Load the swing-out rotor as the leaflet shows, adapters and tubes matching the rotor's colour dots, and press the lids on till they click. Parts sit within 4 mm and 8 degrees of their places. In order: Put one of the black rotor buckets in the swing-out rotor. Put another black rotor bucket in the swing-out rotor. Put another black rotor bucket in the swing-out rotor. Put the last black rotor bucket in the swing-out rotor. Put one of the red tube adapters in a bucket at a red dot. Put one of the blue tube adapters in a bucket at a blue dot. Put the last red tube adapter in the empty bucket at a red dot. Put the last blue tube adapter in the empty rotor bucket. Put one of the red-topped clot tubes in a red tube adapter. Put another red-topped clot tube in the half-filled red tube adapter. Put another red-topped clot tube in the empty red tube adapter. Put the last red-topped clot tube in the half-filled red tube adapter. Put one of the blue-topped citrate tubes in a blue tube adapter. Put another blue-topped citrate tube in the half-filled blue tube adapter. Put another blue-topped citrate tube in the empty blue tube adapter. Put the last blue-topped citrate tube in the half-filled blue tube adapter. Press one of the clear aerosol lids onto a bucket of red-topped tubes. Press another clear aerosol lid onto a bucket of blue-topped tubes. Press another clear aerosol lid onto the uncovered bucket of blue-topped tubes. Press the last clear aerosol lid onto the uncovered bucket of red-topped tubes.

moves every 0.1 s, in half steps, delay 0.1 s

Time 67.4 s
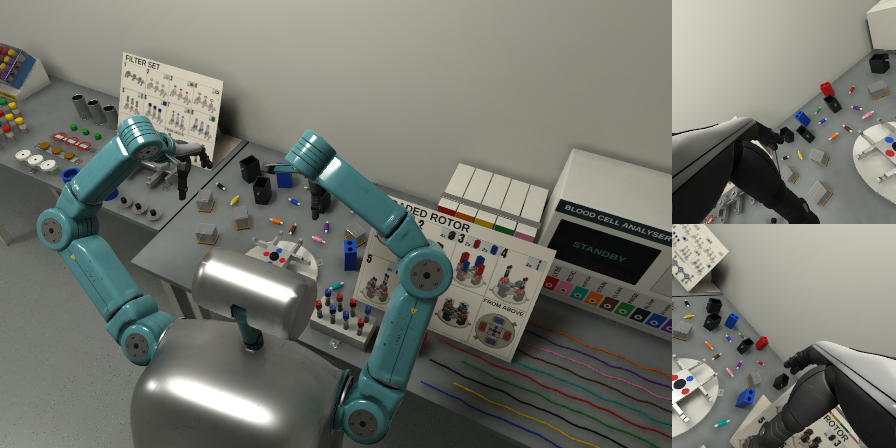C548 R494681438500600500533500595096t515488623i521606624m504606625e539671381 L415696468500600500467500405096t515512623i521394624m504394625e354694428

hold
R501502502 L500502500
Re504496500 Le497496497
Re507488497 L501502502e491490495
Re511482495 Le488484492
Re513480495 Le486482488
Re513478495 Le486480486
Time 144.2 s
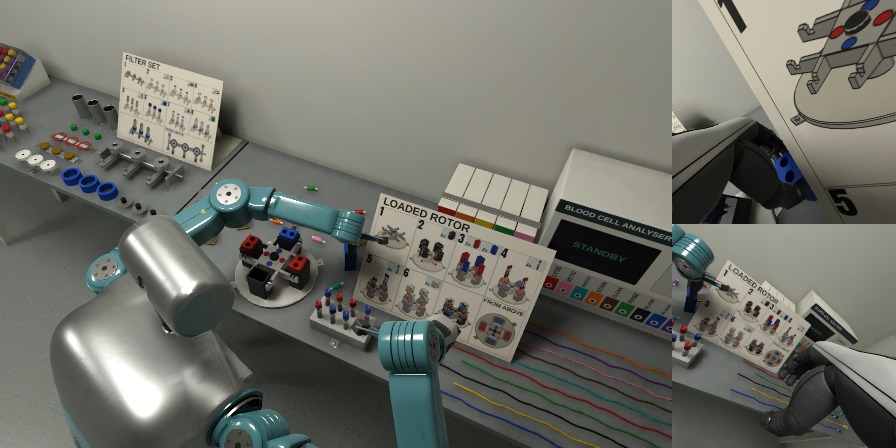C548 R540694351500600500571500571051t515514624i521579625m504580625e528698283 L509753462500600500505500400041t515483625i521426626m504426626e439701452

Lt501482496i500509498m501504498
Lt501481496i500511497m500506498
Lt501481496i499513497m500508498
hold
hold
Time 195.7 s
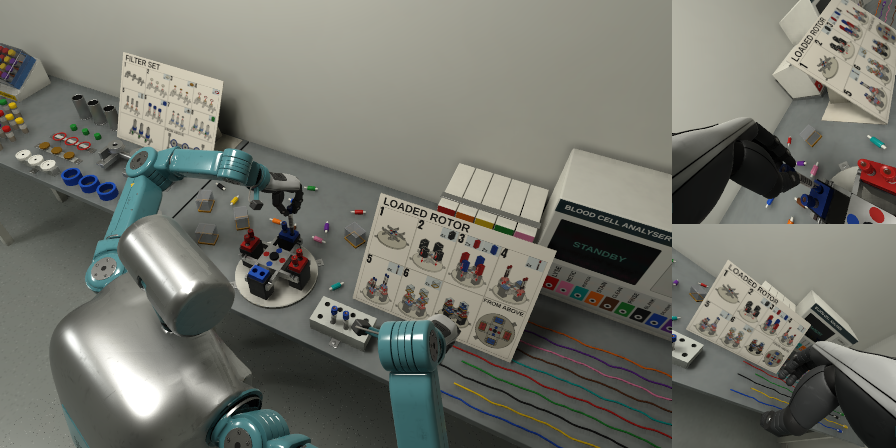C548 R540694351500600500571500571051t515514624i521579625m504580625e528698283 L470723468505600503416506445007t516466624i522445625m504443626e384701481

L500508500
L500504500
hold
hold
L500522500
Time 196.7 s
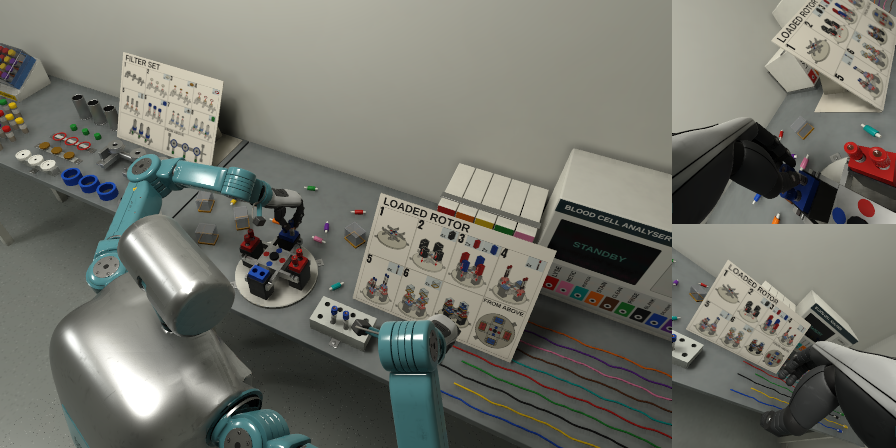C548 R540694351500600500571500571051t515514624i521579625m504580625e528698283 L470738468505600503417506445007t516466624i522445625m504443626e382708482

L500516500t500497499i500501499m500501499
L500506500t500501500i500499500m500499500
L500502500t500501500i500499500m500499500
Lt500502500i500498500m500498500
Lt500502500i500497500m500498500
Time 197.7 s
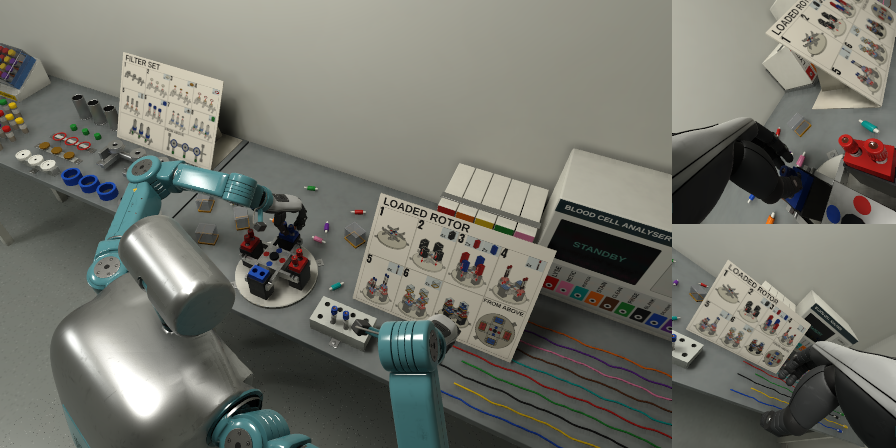C548 R540694351500600500571500571051t515514624i521579625m504580625e528698283 L470740468505600503417506445022t516472624i522435625m503435626e381709482

L500466500
L505452491500502500500
L515460471500506500500
L531478447500512503500
L546492420500520503500
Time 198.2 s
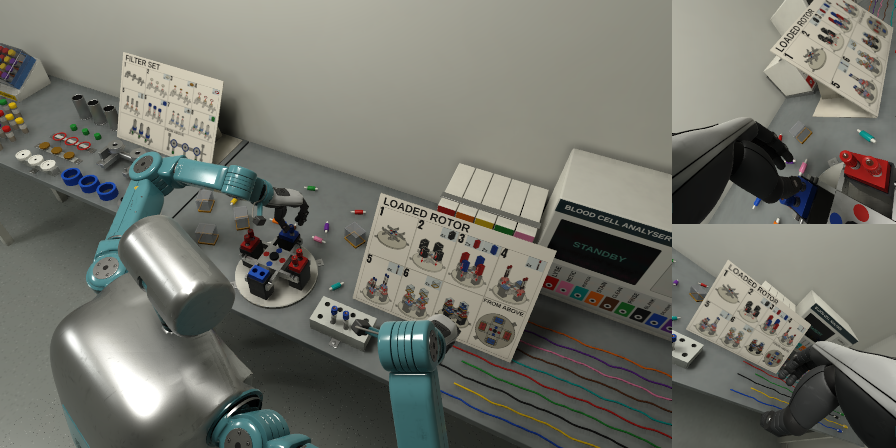C548 R539694351500600500571500571051t515514624i521579625m504580625e528698283 L473732462505600503414506449022t516472624i522435625m504435625e387704482

L557500401499524502500e581482483
L562502390497526503500
L562504387499526504500
L563504385499528502500
L564504388499528502500
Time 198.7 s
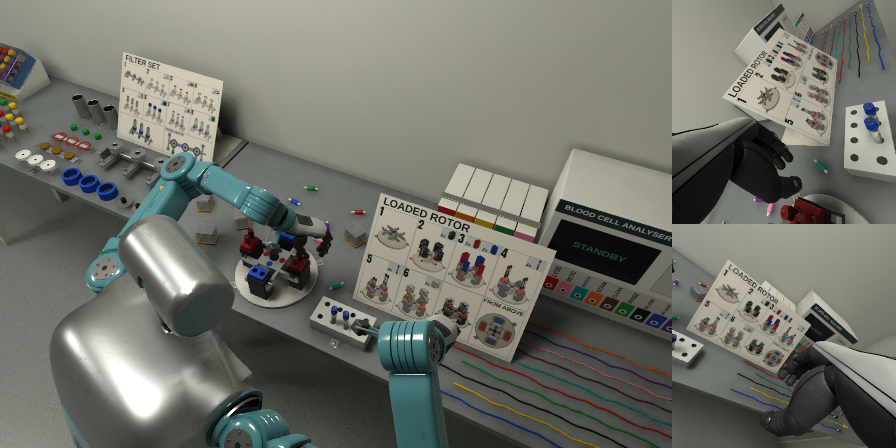C548 R540694351500600500571500571051t515514624i521579625m504580625e528698283 L489733434502600501404502470022t516472624i522435625m504435625e411701474

L564504388499526502500e589490447
L561504391499526502500e583490442
L556502400499524502500e571492443
L546510420497518500500
L529522451497512500500
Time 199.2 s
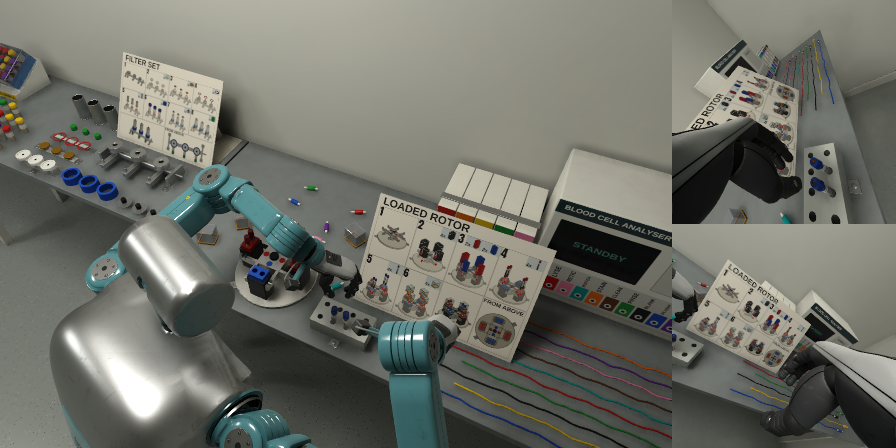C548 R540694351500600500571500571051t515514624i521579625m504580625e528698283 L504734407500600500400500492022t516472624i522435625m504435625e432699460

L513526477
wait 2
L500500500
hold
L500502500
L503516500501500498500
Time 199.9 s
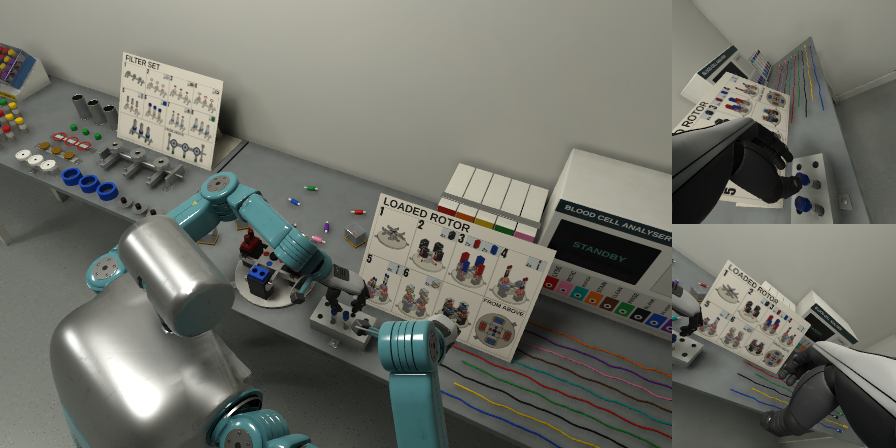C548 R540694351500600500571500571051t515514624i521579625m504580625e528698283 L506737404500600499400500494022t516472624i522435625m504435625e434701458

L506534500
L506542500
L503540500500502500500t500498500i500502500m500501500
L500528500t500495500i500504500m500504500
L499516502i500504500
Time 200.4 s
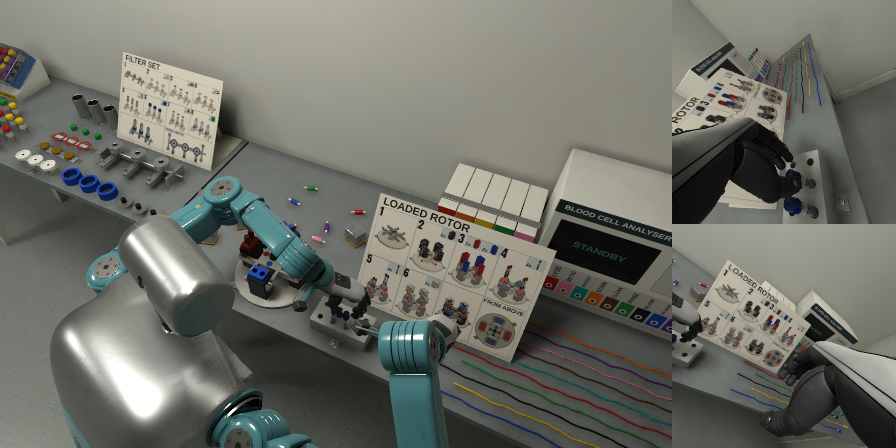C548 R540694351500600500571500571051t515514624i521579625m504580625e528698283 L507746404501600500400501495020t516471624i522436625m504435625e434707459

Lt499496500i500505500m500504500
L500502500t499496500i500505500m500504500
Lt500496500i500505500m500504500
Lt500501500i499500500m500504500
Lt500497499i499502499m500500499
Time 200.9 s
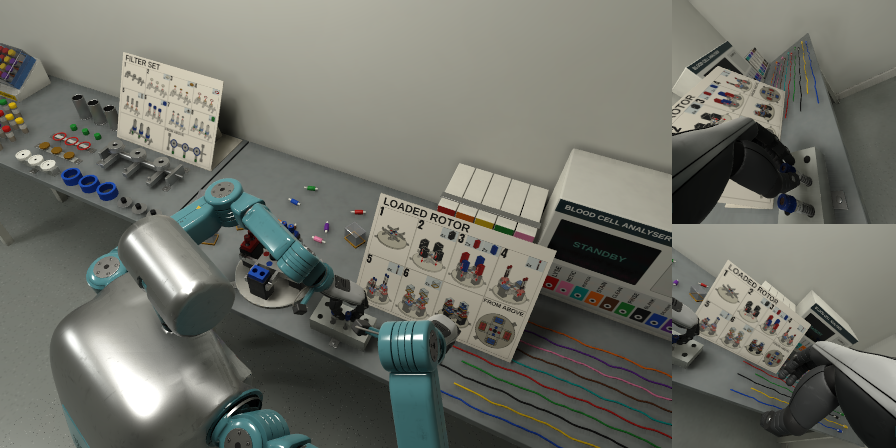C548 R540694351500600500571500571051t515514624i521579625m504580625e528698283 L507747404501600500400501495010t515466625i522442626m504441625e434707459

Lt501490497i499506498m500501499
Lt501487496i500507498m500501499
L500488500m500503499
L500462500i500507498
L500432500t501490497
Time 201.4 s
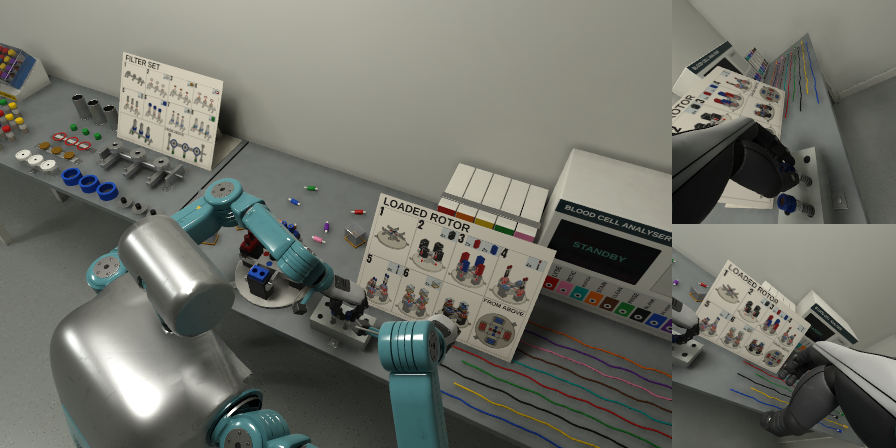C548 R540694351500600500571500571051t515514624i521579625m504580625e528698283 L507745404501600500400501495008t515464624i522442625m504441625e434705459

L500408500m500504498
L496394502e495438488
L486390507500506500500e487440494
L467402516500516500500t501489497i499507497e471454512
L440426535502530501500i499508497
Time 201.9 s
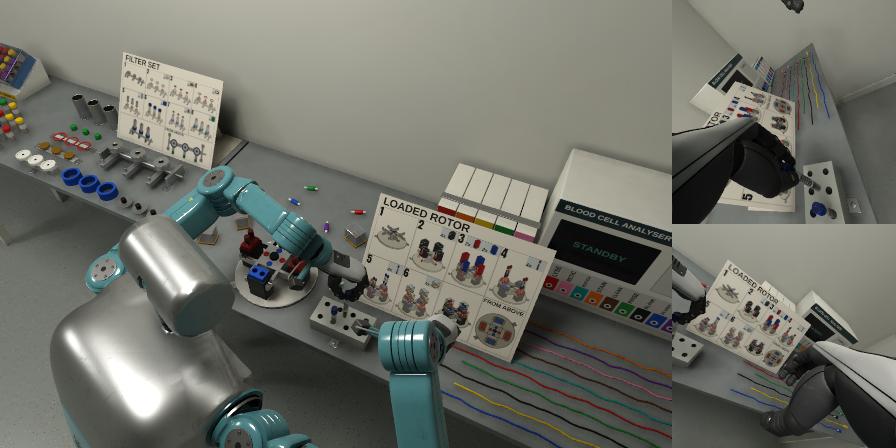C548 R540694350500600500571500571051t515514624i521579625m504580625e528698283 L505720405501600500400501498007t515464624i522443625m504441625e431692458

L415454548502544501500t501488496m500504499
L398484559500552500500t502487496i499508497m500505499
L388506564500556500500t502485495i499509497m501505498
L387514565502558501500
L385514564502560501500
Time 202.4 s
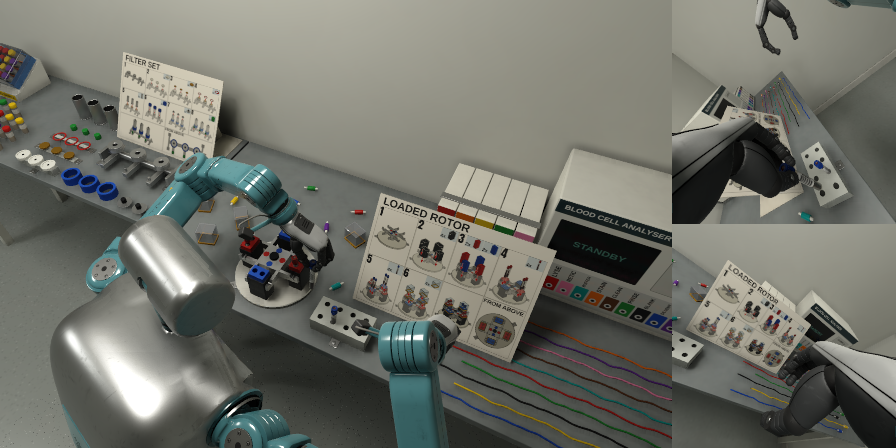C548 R540694351500600500571500571051t515514624i521579625m504580625e528698283 L483712417502600500406501535007t515464624i522443625m504441625e415698472

L385516564502560501500
L391516561502558504500
L400516556502552504500e426536518
L421520545500542503500e437530511
L451530529500526503500
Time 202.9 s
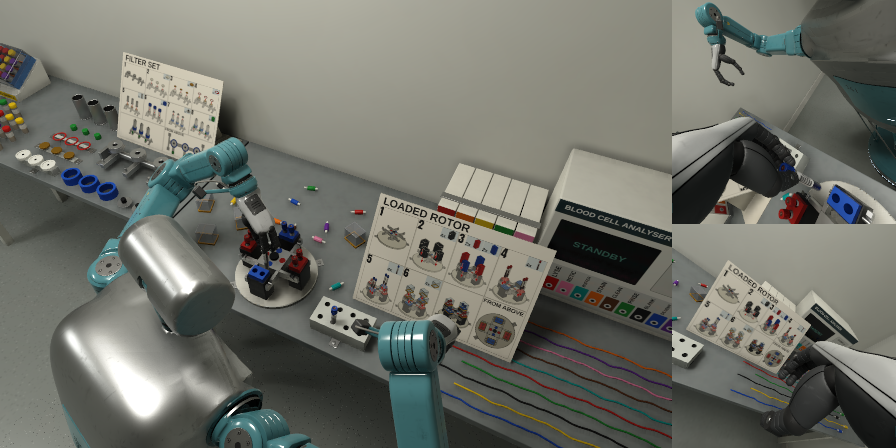C548 R540694351500600500571500571051t515514624i521579625m504580625e528698283 L453716435502600501439500579007t515464624i522443625m505441625e389713482

L478532513500512503500
L493520505
hold
hold
hold
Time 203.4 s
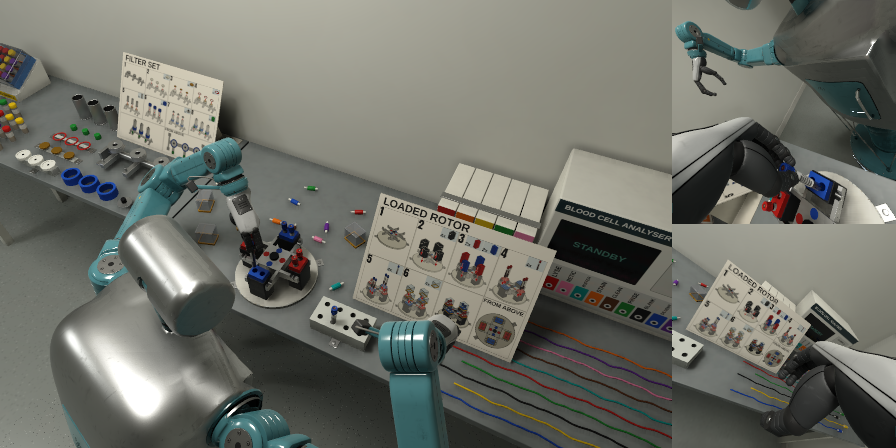C548 R540694351500600500571500571051t515514624i521579625m504580625e528698283 L448721437501600501446500584007t515464624i522443625m505441625e386716482

L499502502494500495500
L495506503489500491500
L495516503490500494500
L499526502
L500536500
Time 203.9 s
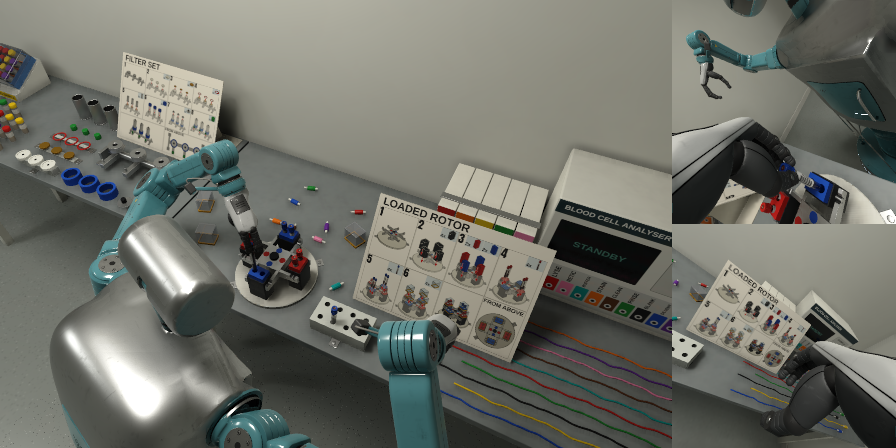C548 R539694351500600500571500571051t515514624i521579625m504580625e528698283 L447724438505600495446507584007t515464624i522443625m505441625e382720482

L500546500
L500558500
L500566500
L500556500
L500538500t502489496i499507497m500504498
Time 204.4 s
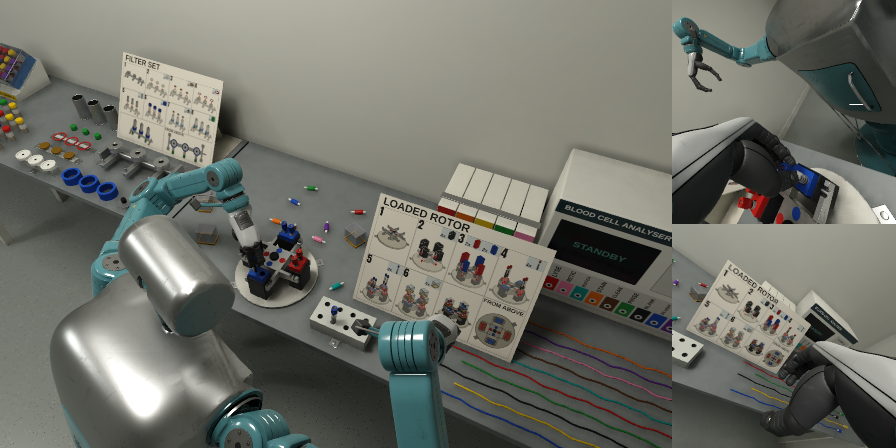C548 R540694351500600500571500571051t515514624i521579625m504580625e528698283 L447738438505600495446507584007t515464624i522443625m505441625e377728481

L500518500t501496499i500502499m500502499
L500508500t500501500i500499500m500499500
Lt500501500i500499500
Lt500502500i500498500m500498500
Lt500502500i500498500m500497500
Lt500505500i500494500m500494500
